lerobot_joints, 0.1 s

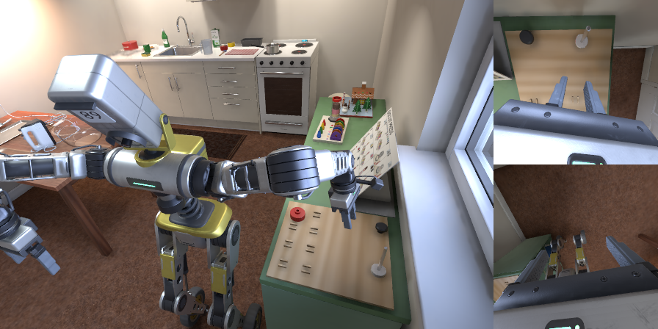R joints 116 44 -91 112 -66 99 -111, 374 -155 305, 0 0 -100, 0 -100 0, 110. L joints -40 138 -112 122 -98 -61 -99, -47 568 187, 7 24 -97, 96 -28 0, 32. Torso joints 431. Base. Camera 560 507 831, -75 -31 -59, -32 94 -10
{"right_j1.pos": 115.7, "right_j2.pos": 43.8, "right_j3.pos": -91.0, "right_j4.pos": 111.6, "right_j5.pos": -66.3, "right_j6.pos": 98.5, "right_j7.pos": -110.5, "right_grip.pos": 100, "left_j1.pos": -39.6, "left_j2.pos": 137.6, "left_j3.pos": -111.8, "left_j4.pos": 122.3, "left_j5.pos": -97.5, "left_j6.pos": -60.7, "left_j7.pos": -99.5, "left_grip.pos": 29, "t1.pos": 431.2, "forward.pos": 0.0, "left.pos": 0.0, "turn_left.pos": 0.0}

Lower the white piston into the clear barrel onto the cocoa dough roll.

{"right_j1.pos": 115.7, "right_j2.pos": 43.9, "right_j3.pos": -91.0, "right_j4.pos": 111.8, "right_j5.pos": -66.3, "right_j6.pos": 98.5, "right_j7.pos": -110.5, "right_grip.pos": 100, "left_j1.pos": -39.5, "left_j2.pos": 137.5, "left_j3.pos": -111.9, "left_j4.pos": 122.3, "left_j5.pos": -97.5, "left_j6.pos": -60.7, "left_j7.pos": -99.6, "left_grip.pos": 30, "t1.pos": 431.3, "forward.pos": 15.4, "left.pos": 0.0, "turn_left.pos": 0.0}
